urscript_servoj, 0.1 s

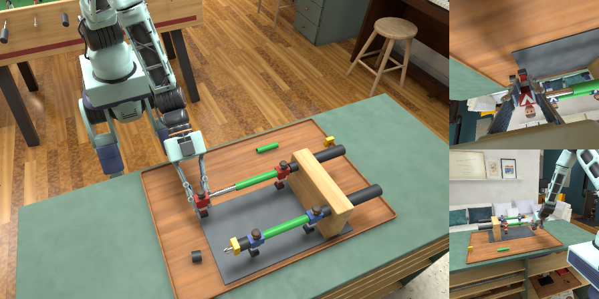R joints -10 35 9 129 32 -34 -19, 584 105 887, 73 -2 -68, 2 100 -1, 22. Torso joints 353. Base. Camera 1017 3 1592, -61 25 -75, 39 92 -2
servoj([-0.1661, 0.6134, 0.1594, 2.2435, 0.5596, -0.5944, -0.3360])
rq_move(214)
set_torso([0.353])
set_base([0.000, 0.000, 0.0000])

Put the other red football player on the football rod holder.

servoj([-0.2152, 0.6197, 0.1537, 2.2260, 0.6200, -0.5947, -0.3585])
rq_move(232)
set_base([0.000, 0.000, -0.0001])
